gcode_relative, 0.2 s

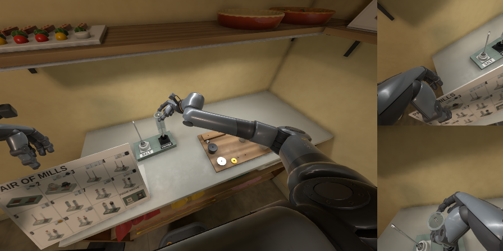R 629 -14 238, 1 77 -64, 99 -11 -12, 26, tips 16 16 124, 26 72 125, 6 45 64, -14 42 57. L 434 356 337, -34 -9 -94, -90 -26 35, 59, tips 17 -9 124, 27 -85 125, 6 -85 125, -16 -85 121. Base. Head -16 47. Camera 127 -22 678, 66 -19 -73, -28 -96 0

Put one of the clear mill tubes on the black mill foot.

T1 G91 G1 X-0.5 Y0.5 Z-32.4 A0.0 B0.0 C0.0 S10.5
T2 G91 G1 X0.0 Y0.0 Z0.0 A0.0 B0.0 C0.0 S59.8
